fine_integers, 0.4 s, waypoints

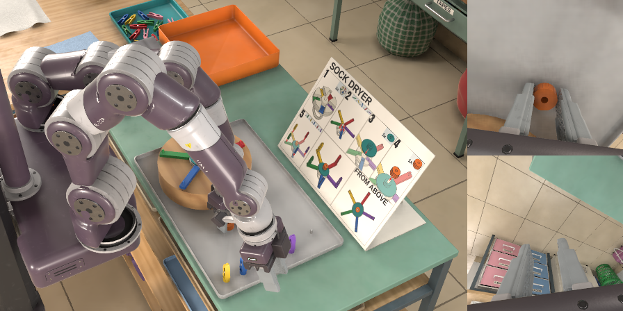R 297 -435 1150, 20 -21 -96, 78 63 2, 33. L 390 -79 881, 0 0 -100, -97 -25 0, 30. Base. Camera -159 -1072 2247, 35 62 -71, 87 -49 1
29653,-43466,115043,12445,25837,-1473,3274,39029,-7859,88090,24815,-19237,9,3039,0,0,0

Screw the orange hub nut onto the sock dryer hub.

29693,-43481,115026,12443,25837,-1470,3274,39103,-7818,88793,24850,-19157,-69,39,20,25,2
